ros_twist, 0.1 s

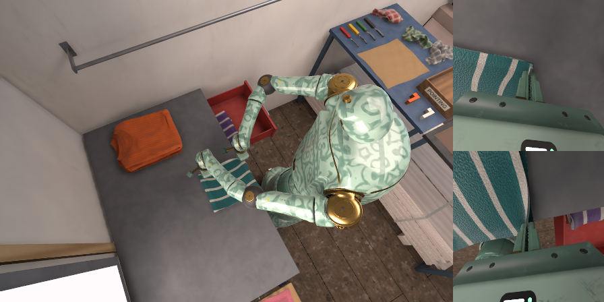R 420 -48 814, 0 0 -100, 59 -81 0, 3. L 600 78 814, 15 6 -99, 58 -81 4, 3. Base. Camera 424 394 1996, 5 -36 -93, -99 -17 1

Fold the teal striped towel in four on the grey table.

right_twist: {linear: {x: -0.016, y: 0.011, z: -0.004}, angular: {x: 0.00, y: 0.00, z: 0.00}}
right_gripper: {position: 0.016}
left_twist: {linear: {x: -0.007, y: 0.011, z: -0.005}, angular: {x: 0.00, y: 0.00, z: 0.00}}
left_gripper: {position: 0.016}
cmd_vel: {linear: {x: 0.000, y: 0.000}, angular: {z: 0.00}}
